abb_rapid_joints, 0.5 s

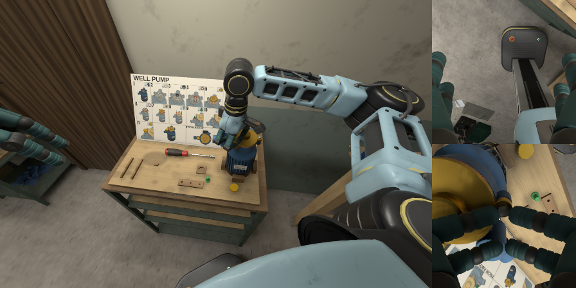R joints 92 60 -83 119 95 -97 -58, 413 -218 1006, 0 0 -100, -45 89 0, 7, tips 19 -12 109, 19 12 109, -19 8 108, -19 -9 108. L joints 152 49 -116 109 -46 100 -35, 362 196 1206, 0 0 -100, 0 -100 0, 112, tips 19 66 131, 19 -66 131, -19 -66 131, -19 66 131. Torso joints 694. Base. Head -24 49. Camera 124 -32 1391, 60 -27 -75, -41 -91 0
T_ROB_R: MoveAbsJ [91.6,60.5,-83.4,118.7,94.6,-96.7,-58.3], vmax, fine, tool0;
T_ROB_R: g_MoveTo 7.0;
T_ROB_R: Set_thumb [18.6,-11.6,108.9];
T_ROB_R: Set_index [18.6,11.5,108.7];
T_ROB_R: Set_middle [-18.6,8.4,108.2];
T_ROB_R: Set_ring [-18.6,-8.7,108.1];
T_ROB_L: MoveAbsJ [152.3,49.2,-116.0,109.5,-46.3,100.5,-34.8], vmax, fine, tool0;
T_ROB_L: g_MoveTo 111.7;
T_ROB_L: Set_thumb [18.6,66.1,131.0];
T_ROB_L: Set_index [18.6,-66.1,131.0];
T_ROB_L: Set_middle [-18.6,-66.1,131.0];
T_ROB_L: Set_ring [-18.6,66.2,131.0];
Set_torso [693.7];
Set_base [0.0,0.0,0.0];
Set_head [-24.1,48.7];

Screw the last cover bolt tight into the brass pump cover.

T_ROB_R: MoveAbsJ [90.6,61.0,-81.9,123.4,95.0,-97.2,-127.4], vmax, fine, tool0;
T_ROB_R: g_MoveTo 12.0;
T_ROB_R: Set_thumb [18.6,-13.6,108.9];
T_ROB_R: Set_index [18.6,14.6,108.7];
T_ROB_R: Set_middle [-18.6,13.2,108.5];
T_ROB_R: Set_ring [-18.6,-13.4,108.4];
Set_base [0.1,0.1,0.0];
